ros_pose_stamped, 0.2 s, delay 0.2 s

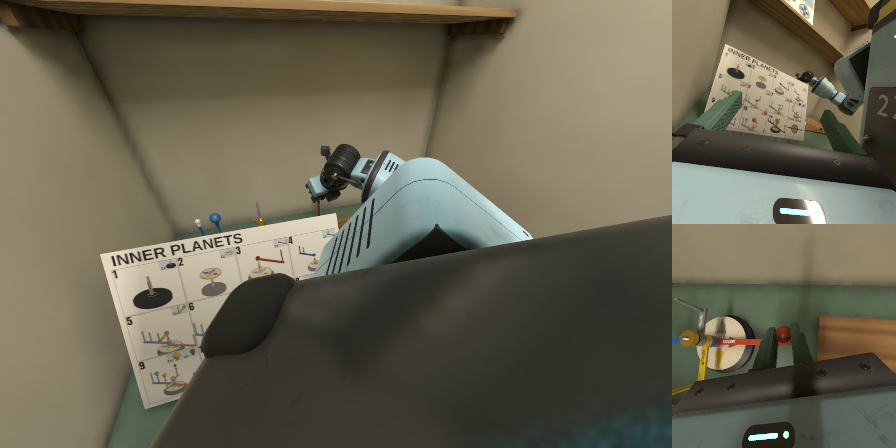R 293 -730 164, 44 -48 -76, -72 -69 2, 19. L 290 -2 181, 15 -94 29, -98 -10 17, 110. Base. Head -80 37. Camera 119 -87 551, 14 -79 -60, -98 -18 0
right_pose: {position: {x: 0.2932, y: -0.7301, z: 0.1637}, orientation: {x: 0.864, y: -0.366, z: 0.314, w: 0.144}}
right_gripper: {position: 0.0191}
left_pose: {position: {x: 0.2897, y: -0.0021, z: 0.1809}, orientation: {x: 0.487, y: -0.343, z: 0.562, w: 0.575}}
left_gripper: {position: 0.1100}
base: {forward: 0.0000, left: 0.0000, turn_left: 0.000}
head: {pan: -1.390, tilt: 0.637}

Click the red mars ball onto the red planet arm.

right_pose: {position: {x: 0.2930, y: -0.7291, z: 0.1637}, orientation: {x: 0.864, y: -0.365, z: 0.313, w: 0.147}}
right_gripper: {position: 0.0401}
left_pose: {position: {x: 0.2895, y: -0.0016, z: 0.1806}, orientation: {x: 0.487, y: -0.342, z: 0.562, w: 0.575}}
